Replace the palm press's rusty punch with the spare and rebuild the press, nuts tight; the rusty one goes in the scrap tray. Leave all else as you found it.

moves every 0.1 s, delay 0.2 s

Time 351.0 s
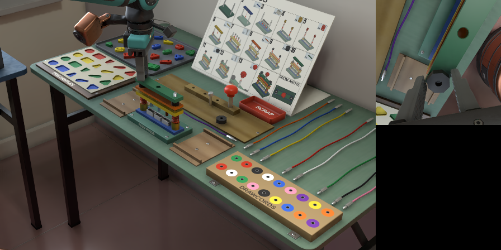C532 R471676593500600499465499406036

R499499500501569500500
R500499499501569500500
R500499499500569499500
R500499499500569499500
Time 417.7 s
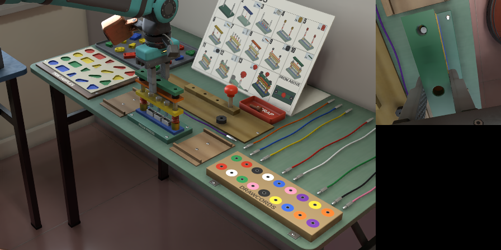C532 R482679580500600500426500433030

R499502499
R499503499
R499504499
R499504499
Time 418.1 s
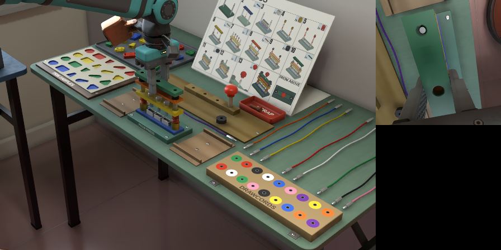C532 R482680580500600500426500433030

R500504499
R500504499
R500505499
R499505499
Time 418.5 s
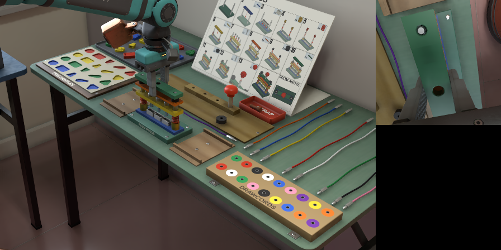C532 R482682580500600500425500433030

R499504499
R499502499
hold
hold
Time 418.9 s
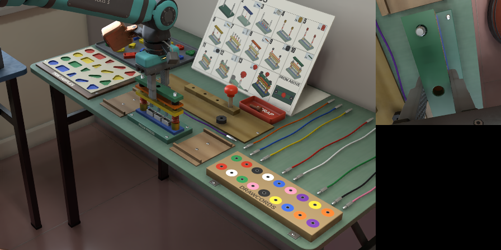C532 R482684580500600500425500433030

hold
R500499499500500500512
hold
hold
R499499500
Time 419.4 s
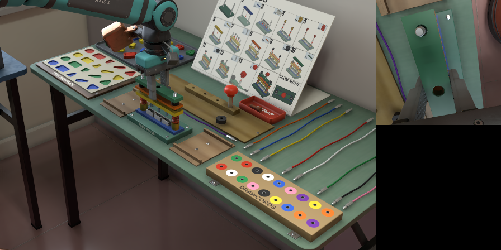C532 R482684580500600500425500433042

R499497500
R499489500
R500478501
R500467508
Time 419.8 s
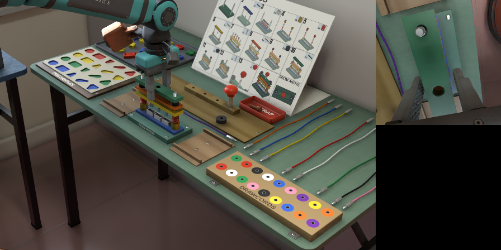C532 R482683580500600500425500433042

R501463519
R502473537
R504487552
R505500562
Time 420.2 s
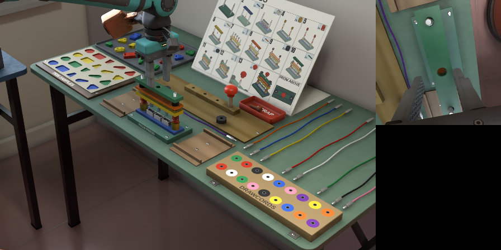C532 R483673585500600500425500433042

R505504565500500500503
R504506565
R504508564
R504519560
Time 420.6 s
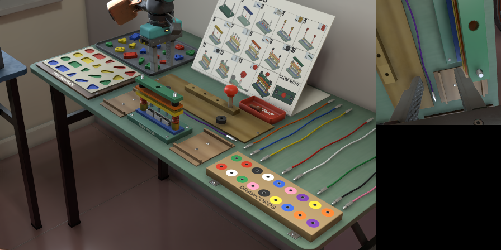C532 R484673606500600499425499433045

R504532552
R503546536
R501553521
R500548508
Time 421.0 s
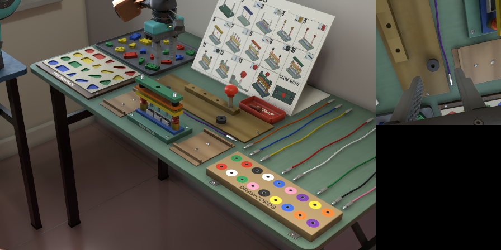C532 R486682624500600499425499433045

R499538502
R500522500
R500510499
hold
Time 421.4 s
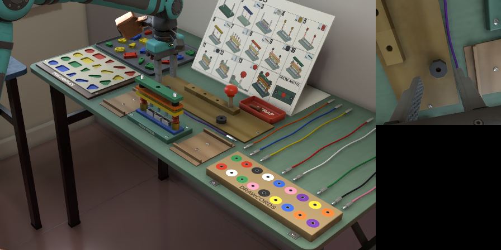C532 R485697627500600499425500433045

hold
hold
R500508499
R500516499
R500521499
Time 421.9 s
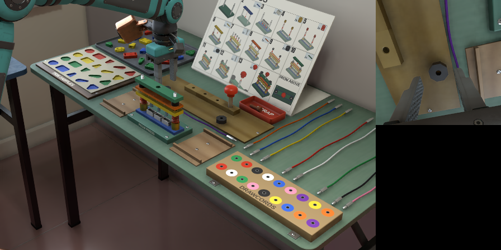C532 R486698627500600500425500433045

R499519499
R499512499
hold
R500500499
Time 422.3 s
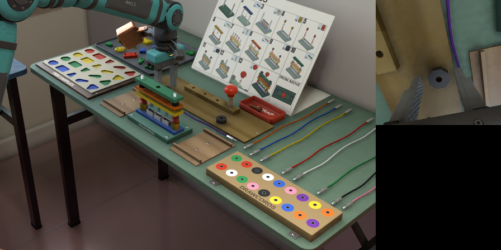C532 R486704627500600500425500433045

hold
hold
R500499499500500500470
hold
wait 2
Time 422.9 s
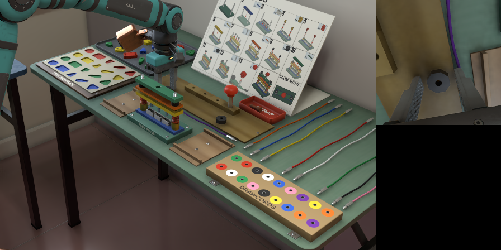C532 R486705627500600500425500433035

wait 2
R500493499
R500483499
R500467499
R500450499
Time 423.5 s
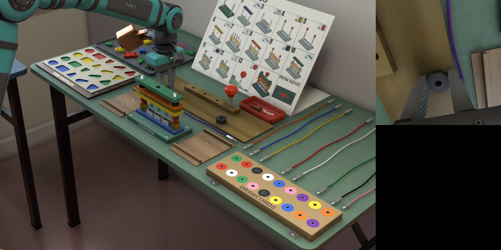C532 R486704627500600499425500433028

R499438498
R498432496
R494435487
R489442475
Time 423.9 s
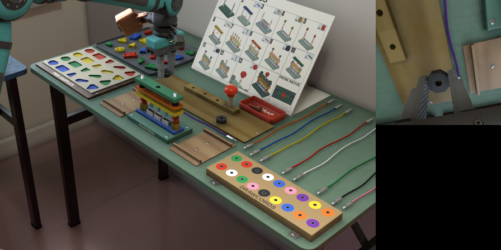C532 R485686627500600500426500433028

R482454460
R477469448
R474482441
R473490438
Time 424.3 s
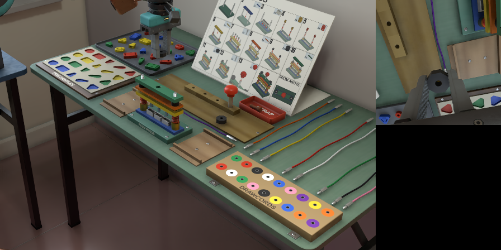C532 R481670616500600500426500433028

R475496444
R479501454
R485507468
R492513482
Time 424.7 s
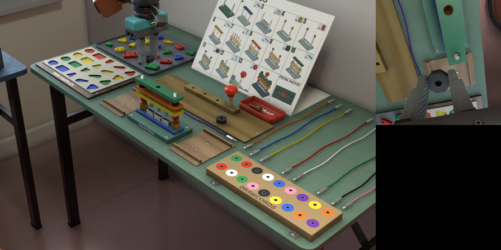C532 R473668598500600500426500433028

R496513492
R499508497
hold
hold
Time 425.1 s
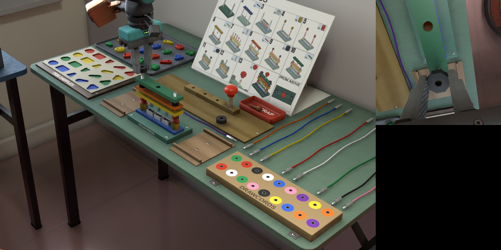C532 R471672593500600499425500433028

hold
R500500499
hold
R500503499
R500505499
R500506499
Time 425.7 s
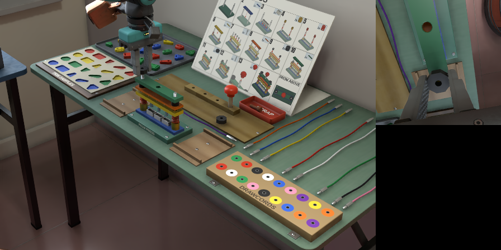C532 R471673593500600499425500433028

R500505499
R500503499
hold
hold
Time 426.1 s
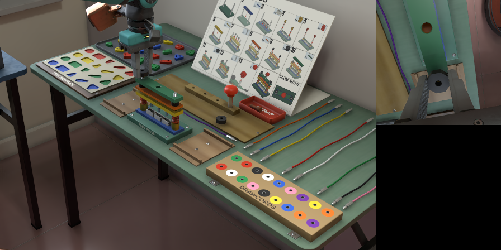C532 R471675593500600499425500433028

R500500499500521500500
R499501499500542500500
R499501499500560500500
R500501499501566499500
R500501499501567499500
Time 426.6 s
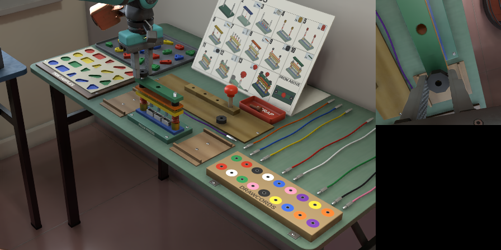C532 R471675593500600499411500455028

R500501499500568499500
R500501499500568499500
R500501499500568499500
R500501499500568499500
